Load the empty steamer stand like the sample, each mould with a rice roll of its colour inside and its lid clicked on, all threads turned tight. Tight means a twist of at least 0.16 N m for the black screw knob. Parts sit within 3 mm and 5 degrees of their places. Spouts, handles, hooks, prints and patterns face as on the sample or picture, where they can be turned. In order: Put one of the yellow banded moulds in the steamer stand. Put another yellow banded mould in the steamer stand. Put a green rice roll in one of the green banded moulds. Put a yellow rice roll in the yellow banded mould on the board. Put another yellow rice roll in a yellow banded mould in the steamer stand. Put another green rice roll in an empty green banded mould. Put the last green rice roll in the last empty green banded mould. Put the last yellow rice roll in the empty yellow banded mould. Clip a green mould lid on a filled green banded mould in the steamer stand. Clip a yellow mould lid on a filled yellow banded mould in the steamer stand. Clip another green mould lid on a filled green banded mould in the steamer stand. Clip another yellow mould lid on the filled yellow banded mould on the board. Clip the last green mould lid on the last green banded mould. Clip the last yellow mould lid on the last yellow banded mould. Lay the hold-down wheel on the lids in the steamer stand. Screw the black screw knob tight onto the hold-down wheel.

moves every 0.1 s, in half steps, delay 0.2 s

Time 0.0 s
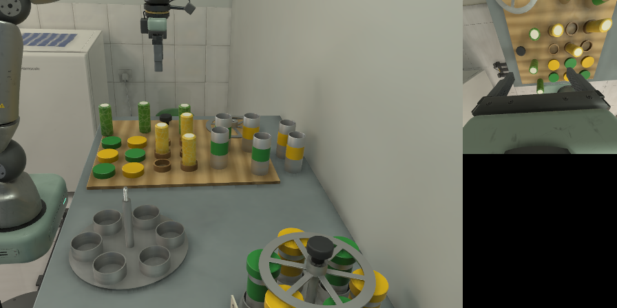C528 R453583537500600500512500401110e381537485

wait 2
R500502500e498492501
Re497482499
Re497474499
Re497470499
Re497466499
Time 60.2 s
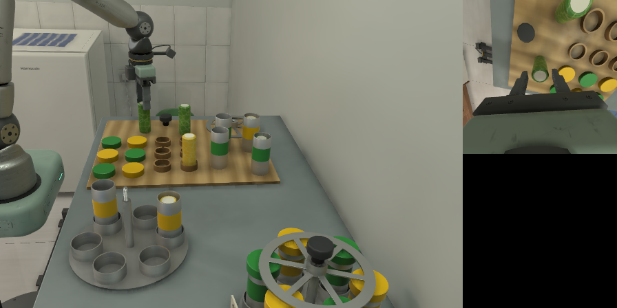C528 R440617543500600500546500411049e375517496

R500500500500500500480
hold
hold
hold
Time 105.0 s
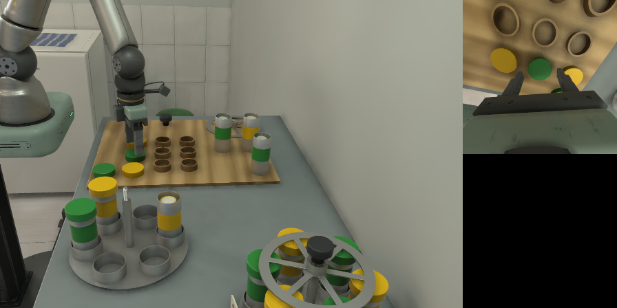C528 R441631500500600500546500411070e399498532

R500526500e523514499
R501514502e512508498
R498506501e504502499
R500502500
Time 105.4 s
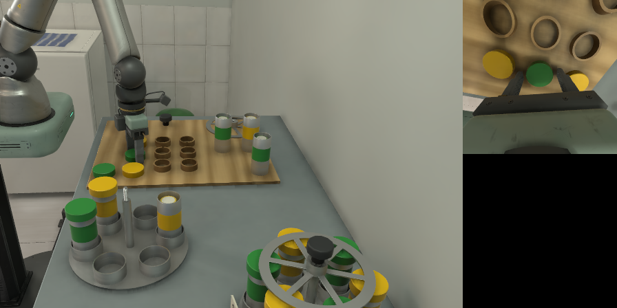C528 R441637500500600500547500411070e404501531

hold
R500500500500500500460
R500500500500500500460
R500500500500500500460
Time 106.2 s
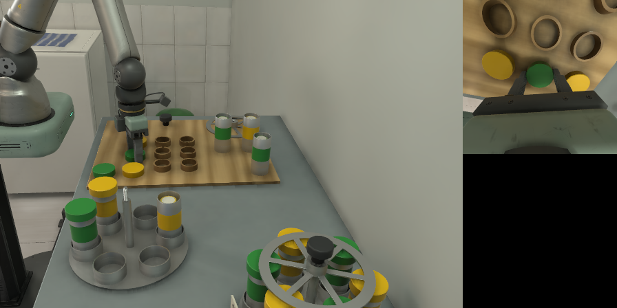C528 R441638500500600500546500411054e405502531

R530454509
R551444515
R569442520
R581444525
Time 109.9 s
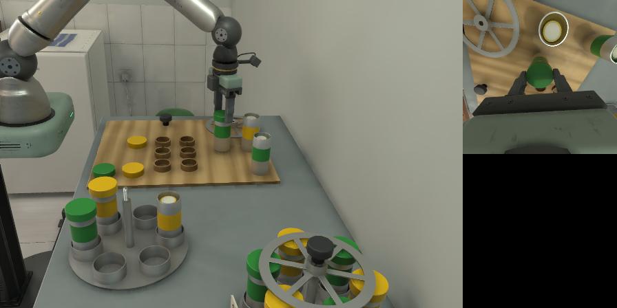C528 R500613518500600501546501411054e422516543

hold
R497488490
R491478478
R478474450
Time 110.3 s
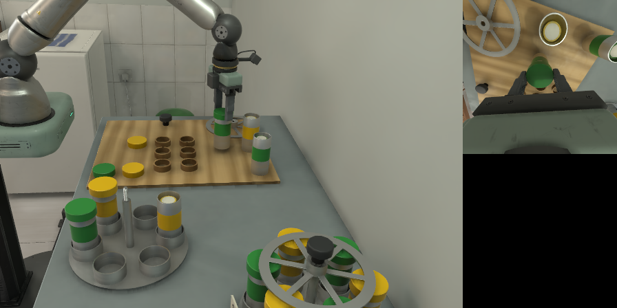C528 R500612518500600501547501411054e422515543

R466476427e484482476
R459480410
R456484407
R457486405
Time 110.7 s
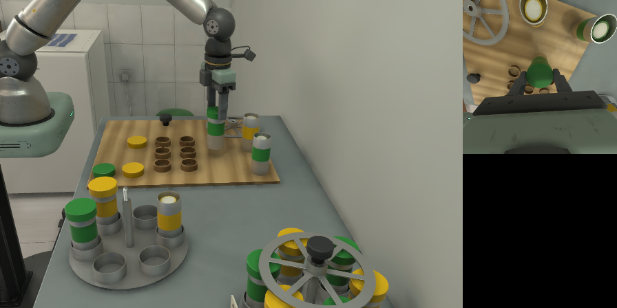C528 R494606505500600501547501411054e419512539

R456490407
R458492406
R457490405
R457492404
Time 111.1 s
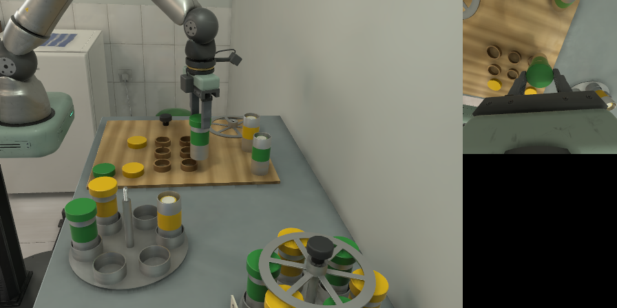C528 R484604484500600501547501411054e415509530

R458494406
R458496406e499504463
R457496405497500499500e500508460
R457498405e498510454
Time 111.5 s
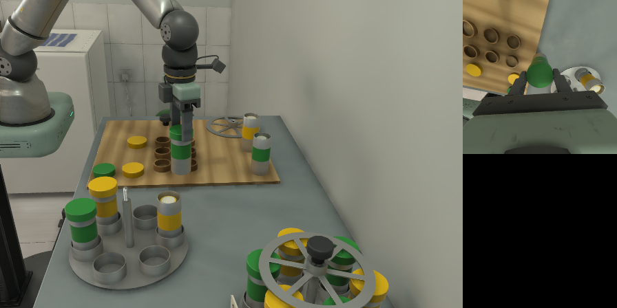C528 R475603462500600501547501411054e414508520

R456500407e501512451
R459504410e503516451
R462510420e503518451
R474516445e504516465
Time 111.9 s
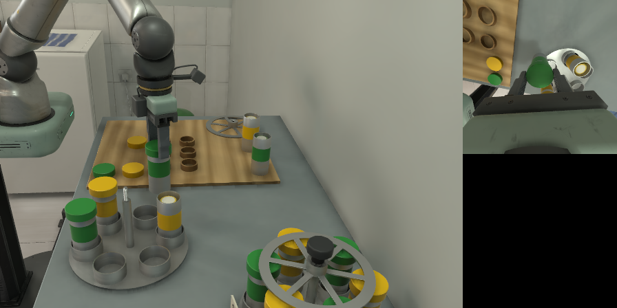C528 R466602444501600500547500412054e414511510

R488518475e505512482
R498510492e504506492
Re501502497
R500500500
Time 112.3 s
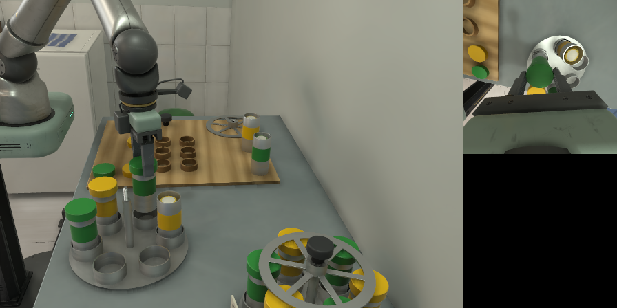C528 R460606431501600500547500411054e415514502

hold
R500498500502500499500
R500500500
R501512502
R501522502501500497500
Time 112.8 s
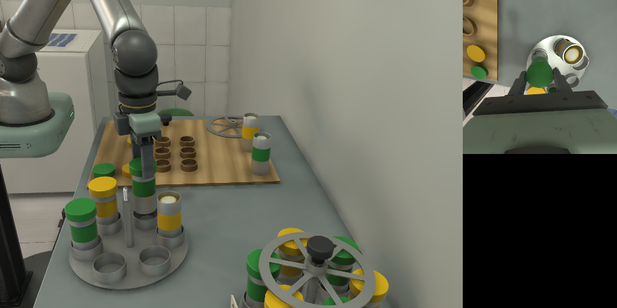C528 R460606431501600500547500411054e415515502

R500532500
R499536498
R500528500
R500518500500500500513
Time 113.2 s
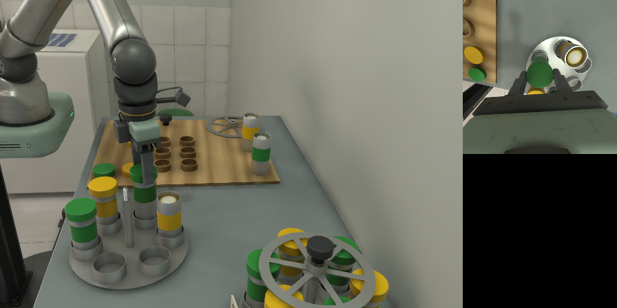C528 R460611431502600501547500411054e415516501

R500508500
hold
hold
R500498500
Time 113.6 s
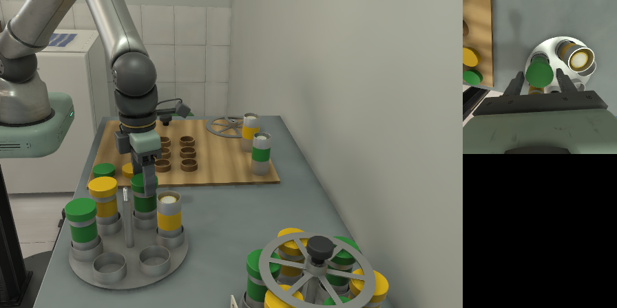C528 R460616431502600501546500411067e417517499

R500484500
R499468503
R497464516
R492470534500500500503
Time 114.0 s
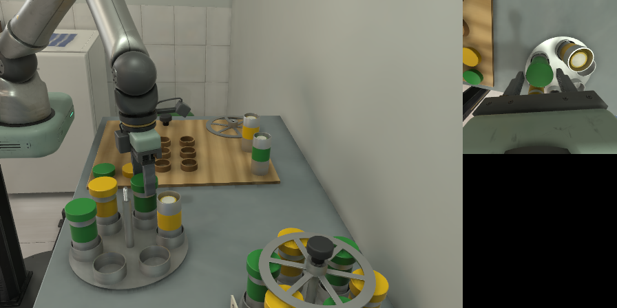C528 R460615431502600501547500411067e416517500

R485482559
R480496584e474460558
R476506596
R475510598501500502500
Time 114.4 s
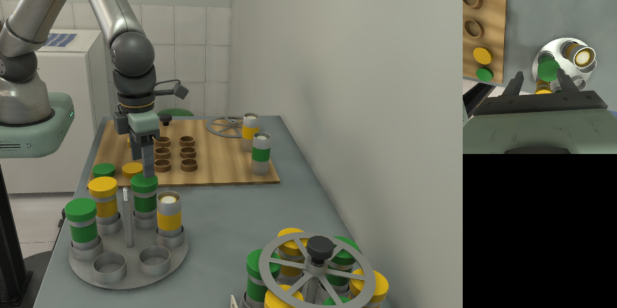C528 R458608439502600501547500411070e412511506

R475512598
R477514600
R476516598
R476518596501500502500
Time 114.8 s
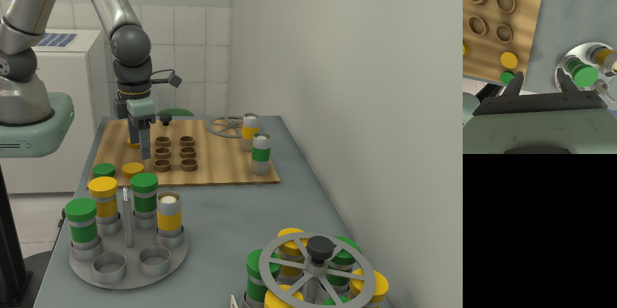C528 R453610460502600501546500411070e404502518

R476520598
R476520598
R476522596
R476524596e475490533
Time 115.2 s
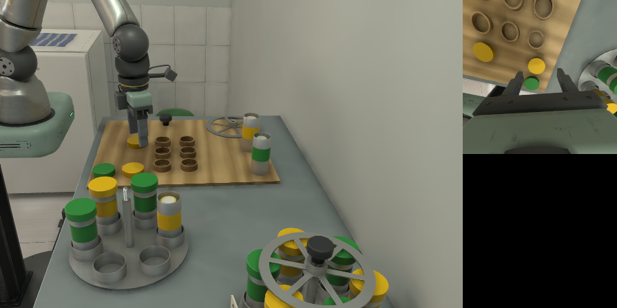C528 R448614483501600501547500411070e395497527

R476526598
R478530595
R480534582501500502500
R482538569
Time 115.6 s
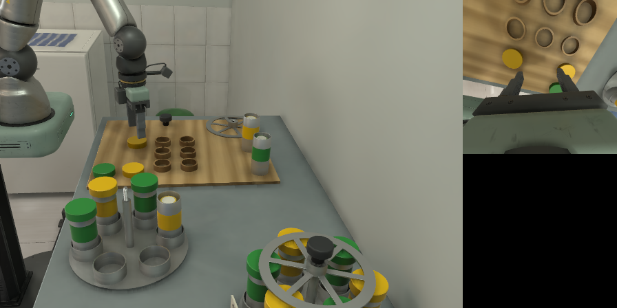C528 R442620504501600501547500412070e389494534

R489536543500500500500
R496528520
R500516506
hold
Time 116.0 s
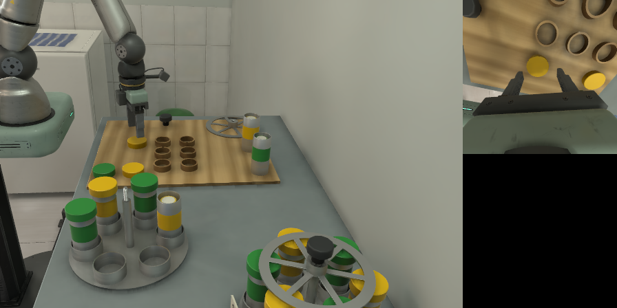C528 R438628519500600500546500411070e390495539

hold
hold
R500510500
R500522500498500501500
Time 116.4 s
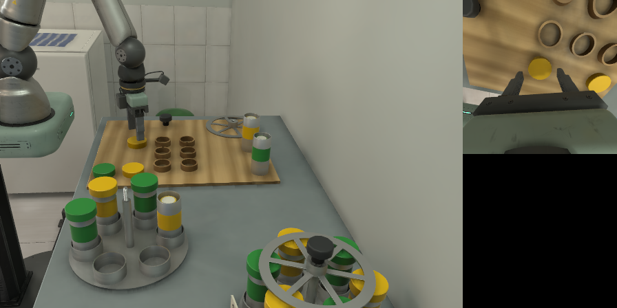C528 R438630520501600501546500411070e392496539

R502530499
R500532500
R500524500
R500514500
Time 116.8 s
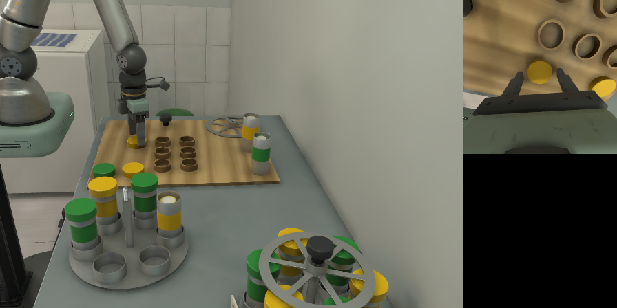C528 R439635520500600500546500411070e396497539

hold
hold
R500500500500500500460
R500500500500500500460
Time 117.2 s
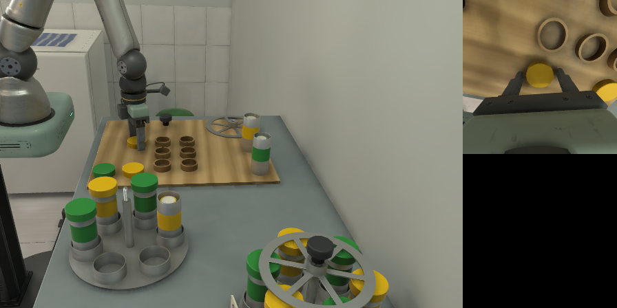C528 R438638520500600500546500411070e400499539

R500500500500500500460
R500500500500500500490
R500498500500500500490
R504482501500500500490
R515464500
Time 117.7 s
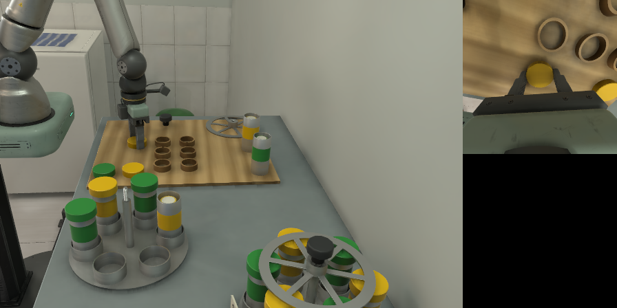C528 R438638520500600500546500411054e400499539

R542454499
R571450500
R590452501
R599458500
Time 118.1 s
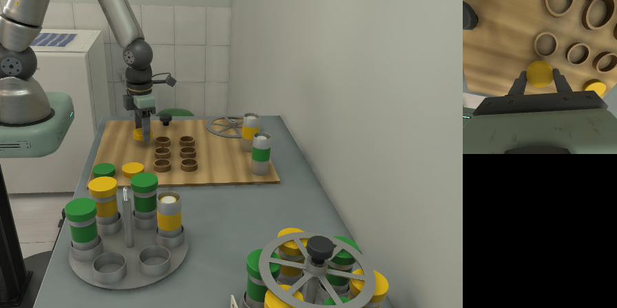C528 R445629520500600500547500411054e396497540

R603462501e541524516
R603462501e545528517
R603460501
R602460499
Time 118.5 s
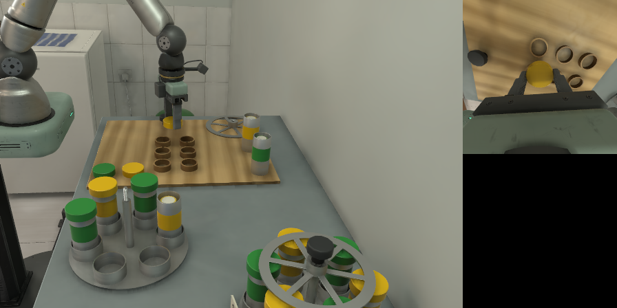C528 R467620520500600500546500411054e402501543

R602462499
R603464501
R603466501
R603468501
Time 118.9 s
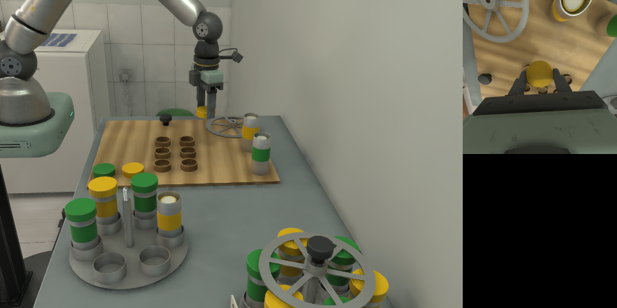C528 R490611520500600500546500411053e413508544

R601472500
R592480500
R565498500
R535510499
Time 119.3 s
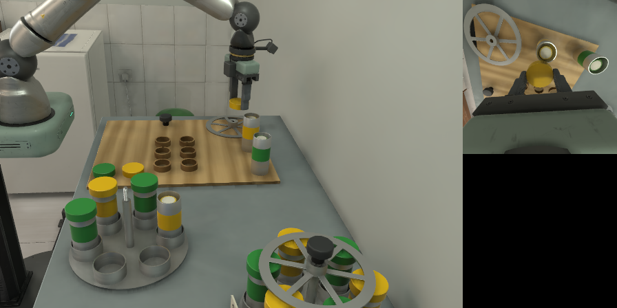C528 R513604520499600500546500411053e426520542

R515508500
hold
hold
hold
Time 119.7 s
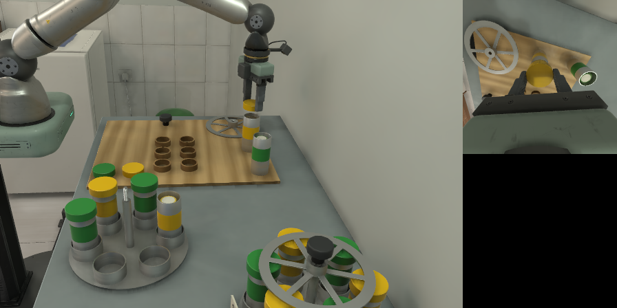C528 R520605520500600500546500411053e433528540

R498516501501500502500
R498530501e509512508
R500530500
R500524500
R500524500
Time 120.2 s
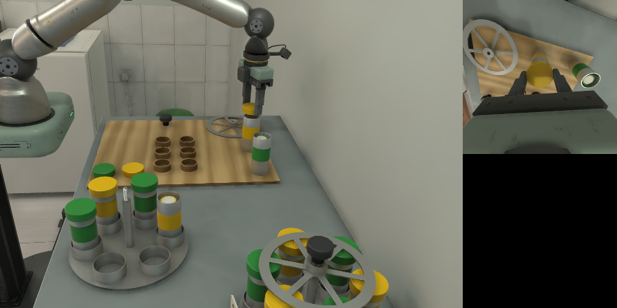C528 R519608520499600500546501411053e434530541

R500522500
R500520500
R500518500
R500526500
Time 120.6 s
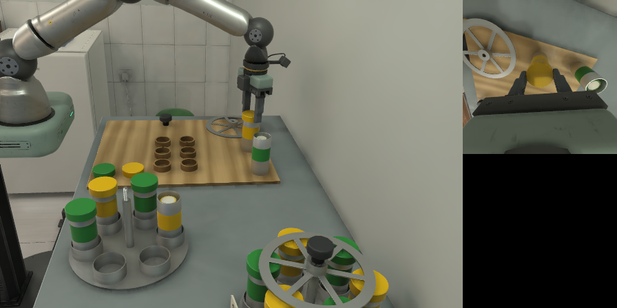C528 R520614520499600500546501411053e435531541

R498532501
R498532501
R498530501
R498518501
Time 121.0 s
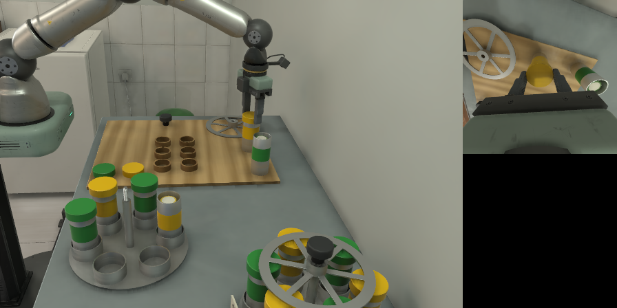C528 R520614520501600500546500411053e435531541

R498504501
R498490501
R498480501
R500480500
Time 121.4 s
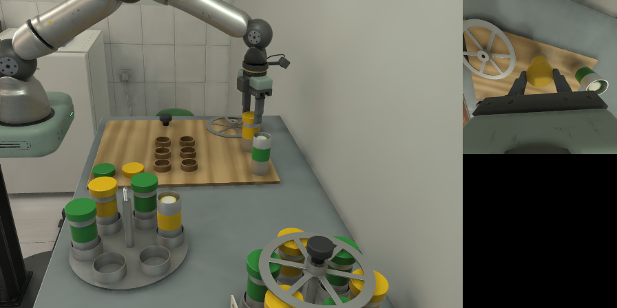C528 R520614520500600501546500411053e435531541

R499490498
hold
hold
R495488491
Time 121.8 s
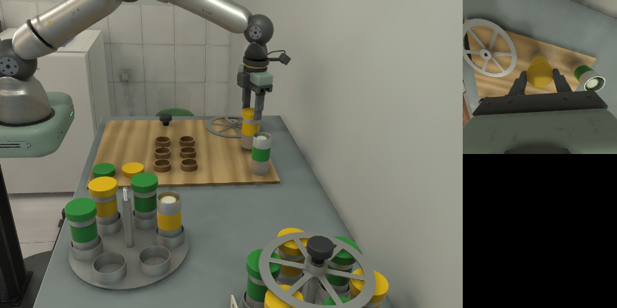C528 R520612520499600500546500411053e435530541

R489476478
R475466453
R463462430
R454464416
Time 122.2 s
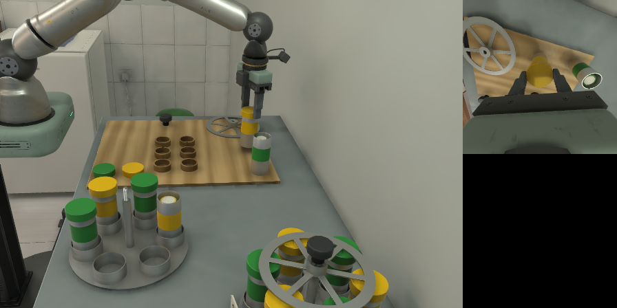C528 R518609518499600500546500411053e434529540

R451466413
R451468411e474472471
R451470411500500500500
R453472410
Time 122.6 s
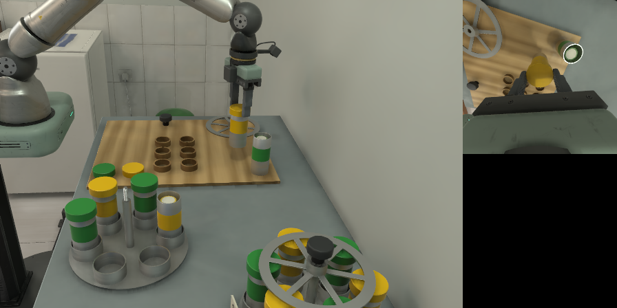C528 R509601501500600500546500411053e427520532

R453472410
R453474410
R453472410
R451472411
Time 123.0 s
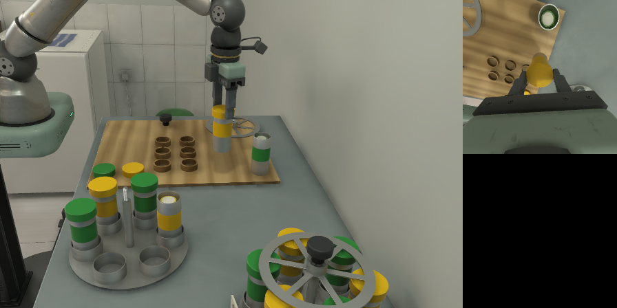C528 R498595480500600500547500411053e422515525

R451474411
R453474410499500498500
R453474410
R451474411e492504461
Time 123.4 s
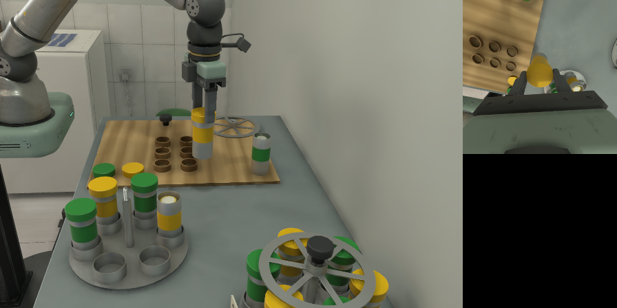C528 R488590463500600501547501411053e418513515

R450476409e495508458
R451476411
R450474409
R453474410
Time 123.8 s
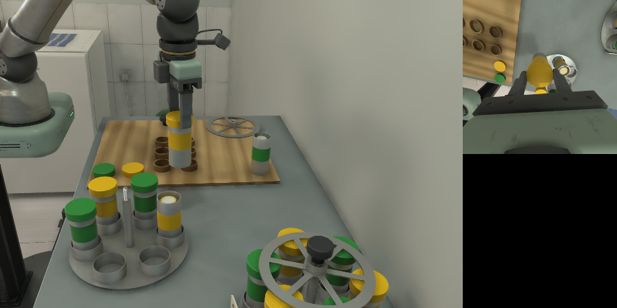C528 R476584440500600501547500412053e416514506

R453476410
R453476412
R454480416
R459492425499500498500
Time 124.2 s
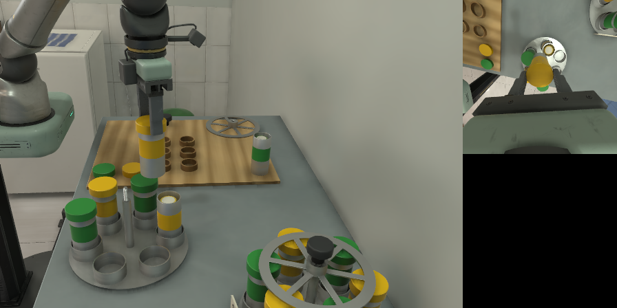C528 R467579422500600501547500411053e413517493

R465508436
R470524446
R475540453
R480558462
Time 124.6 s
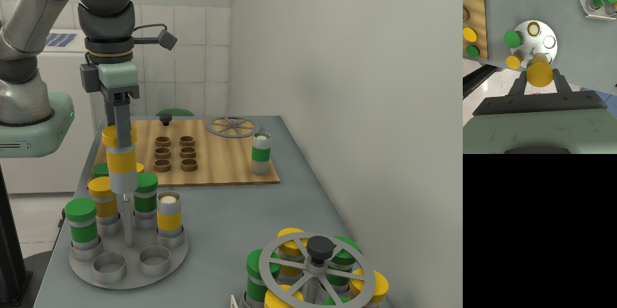C528 R456577402501600500546500411053e410524481

R485572471
R490584482e513522489
R494588489e517522493
R498572494500500500500e511518494
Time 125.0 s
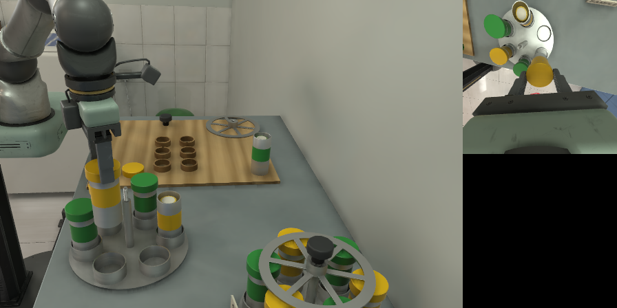C528 R452587394501600500546500411053e410529474

R497546499e507512496
R498522501e504506499
hold
hold
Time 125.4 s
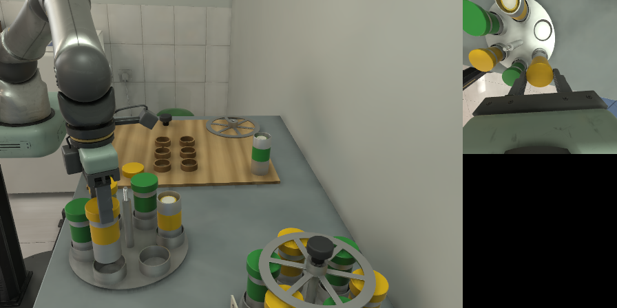C528 R450605392501600501547500411053e412533473

R500510500
R501522502
R501532502
R500534500
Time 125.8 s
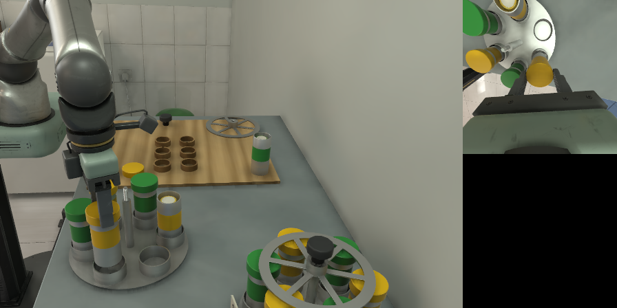C528 R450607392501600500546500411053e413534473

R500530500
R500520500500500500514
hold
hold
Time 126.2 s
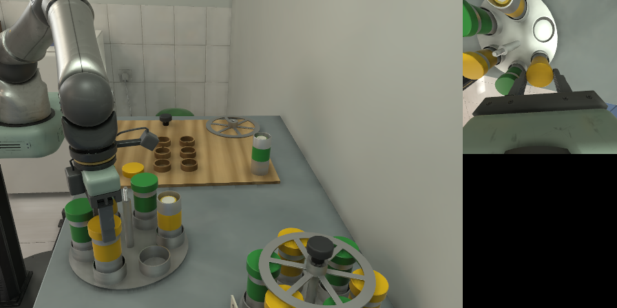C528 R450614392501600501546500411053e414536472

hold
R500498500
R498484501
R497466505
R495454518
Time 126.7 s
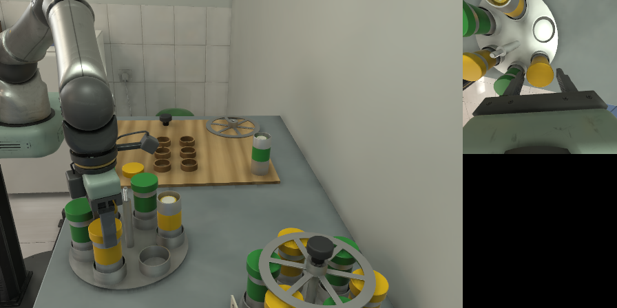C528 R450615392501600501546500411067e414536472

R491454537
R485462557
R479474572
R475488588e488432573
